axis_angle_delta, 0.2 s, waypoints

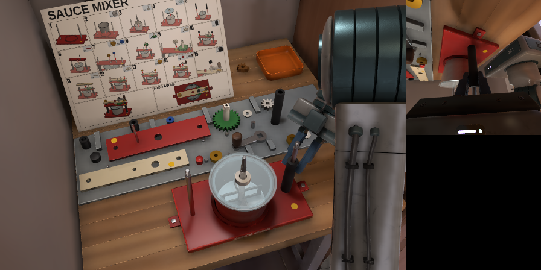R 382 -130 982, -25 66 -70, -93 -36 0, 20. Camera 60 196 1599, 59 -24 -77, -42 -91 -4

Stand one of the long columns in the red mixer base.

position: 0.0 0.0 0.0; gripper: 3.0
